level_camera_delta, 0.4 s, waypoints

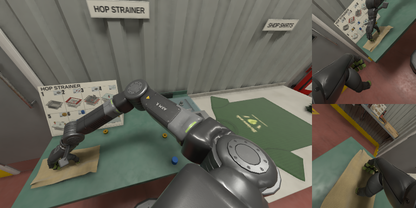R -417 551 203, -1 100 0, -96 -1 -29, 63, tips 15 8 125, 21 86 125, 4 87 126, -13 87 122, -28 89 109. L -567 417 -82, 0 100 0, -3 0 -100, 46, tips 15 -17 124, 21 -77 125, 4 -77 125, -12 -77 121, -28 -80 109. Base. Head -43 39. Camera 570, 1 64 77, 100 -2 0

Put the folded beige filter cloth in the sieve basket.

R500507500500500500499t500501500i500500500m500500500r500500500l501499500 L500500500501500500499t500500500i500500500m500500500r500500500l500500500 B500500500 E500500
